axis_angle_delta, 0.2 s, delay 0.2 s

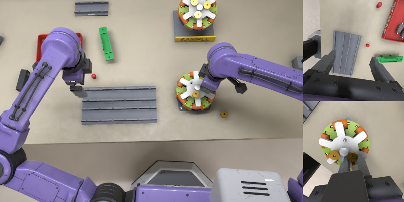R 463 -49 95, 0 0 -100, 91 -42 0, 25. L 437 362 177, 0 0 -100, 100 8 0, 94. Base. Camera 142 132 963, 29 1 -96, 5 -100 0

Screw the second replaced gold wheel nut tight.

right position: 0.4 0.0 0.0; rotation: 0.00 0.00 1.00 21.1; gripper: 3.9
left position: 0.0 0.0 0.0
base: 0.0 0.0 0.0
